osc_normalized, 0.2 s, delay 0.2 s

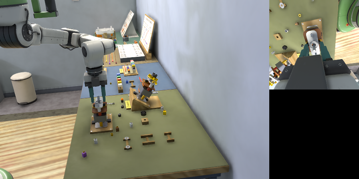R 608 25 133, 0 0 -100, -100 0 0, 40. Base. Camera 688 -992 608, 8 91 -40, 99 -11 -6

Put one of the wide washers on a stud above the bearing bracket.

[0.038, -0.052, 0.099, 0.000, -0.001, 0.162, 0.36, 0.000, 0.000, 0.000]
